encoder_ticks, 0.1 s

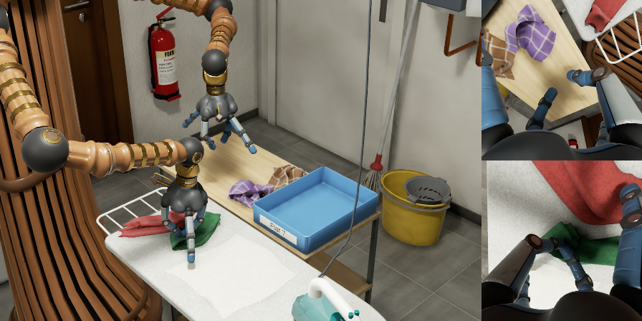R joints 33 66 -112 95 68 -79 24, 569 -93 914, -12 -7 -99, 69 72 -13, 0, tips 0 -8 176, 126 0 172, 0 7 175, -125 0 172. L joints 66 68 -110 126 60 -89 146, 496 242 1038, 0 0 -100, -15 -99 0, 34, tips 0 27 179, 146 0 157, 0 -27 179, -146 0 158. Torso joints 559. Base. Camera 1538 -1377 2124, -44 74 -52, 87 50 -2
2429,2795,776,3132,2817,1155,2316,0,0,-8,176,126,0,172,0,7,175,-125,0,172,2797,2817,800,3486,2733,1038,3710,34,0,27,179,146,0,157,0,-27,179,-146,0,158,559,0,0,2048

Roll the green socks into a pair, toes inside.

2373,2803,785,3073,2868,1107,2304,0,0,-4,174,119,0,176,0,1,172,-119,0,175,2798,2817,800,3486,2733,1039,3709,34,0,27,179,146,0,157,0,-27,179,-146,0,157,559,0,0,2048
